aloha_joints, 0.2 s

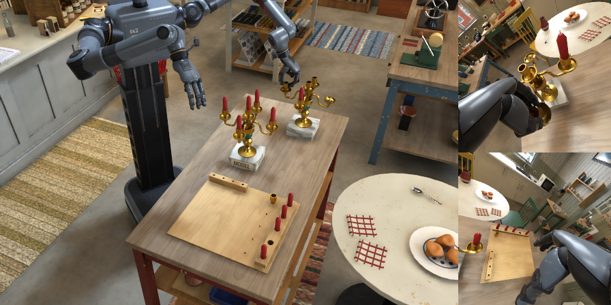R joints 79 45 -47 90 -123 91 -127, 607 -25 424, 0 0 -100, 100 0 0, 96, tips 17 -13 122, 29 106 123, 6 107 125, -18 107 121. L joints 38 114 -61 99 -91 52 -120, 448 520 243, -14 -19 -97, -60 -77 24, 20, tips 17 -29 123, 25 -65 124, 6 -65 124, -14 -43 56. Torso joints 796. Base. Camera 1781 -551 1205, -67 39 -63, 50 87 0
[0.661, 1.987, -1.066, 1.729, -1.588, 0.909, -2.102, 0.21, 0.017, -0.029, 0.123, 0.025, -0.065, 0.124, 0.006, -0.065, 0.124, -0.014, -0.043, 0.056, 1.378, 0.780, -0.827, 1.563, -2.146, 1.592, -2.219, 1.00, 0.017, -0.013, 0.122, 0.029, 0.106, 0.123, 0.006, 0.107, 0.125, -0.018, 0.107, 0.121, 0.796, 0.000, 0.000, 0.000]

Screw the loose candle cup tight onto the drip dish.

[0.643, 2.006, -1.101, 1.703, -1.426, 0.775, -2.569, 0.06, 0.017, -0.040, 0.120, 0.025, -0.061, 0.123, 0.006, -0.058, 0.121, -0.013, -0.042, 0.056, 1.378, 0.780, -0.827, 1.562, -2.146, 1.591, -2.220, 1.00, 0.017, -0.013, 0.122, 0.029, 0.106, 0.124, 0.006, 0.107, 0.125, -0.018, 0.107, 0.121, 0.796, 0.000, 0.000, 0.000]
